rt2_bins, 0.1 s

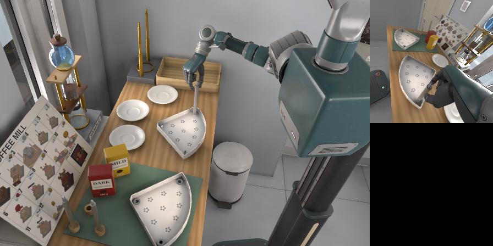R 249 -528 169, -13 23 -97, 85 52 1, 11, tips 15 28 125, 15 66 125, 7 43 74, -10 40 66, -22 40 59. Base. Camera 463 564 993, -12 -72 -69, -99 11 5

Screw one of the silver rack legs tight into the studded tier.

0 127 129 127 128 128 128 238 128 133 128 129 124 128 128 128 128 128 128 128 128 128 128 128 128 128
